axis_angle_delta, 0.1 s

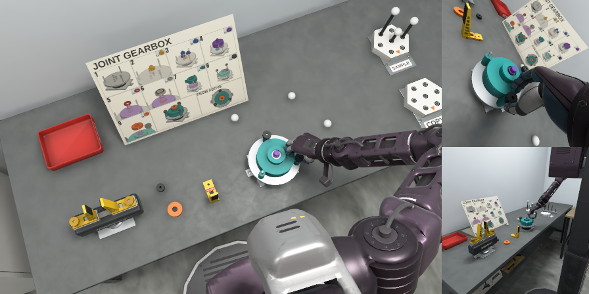R 370 -243 104, 1 -1 -100, 78 62 0, 31, tips 13 18 105, 20 61 105, 5 61 105, -9 34 55, -18 33 50. Base. Camera 101 61 1207, 31 -9 -95, -28 -96 0

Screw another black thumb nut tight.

position: -0.1 -0.2 0.0; rotation: 0.01 0.01 1.00 30.5; gripper: 3.0; thumb: 0.0 0.0 0.0; index: -0.1 0.1 0.0; middle: 0.0 0.0 0.0; ring: 0.0 0.0 0.0; little: 0.0 0.0 -0.1
base: 0.0 0.0 0.0
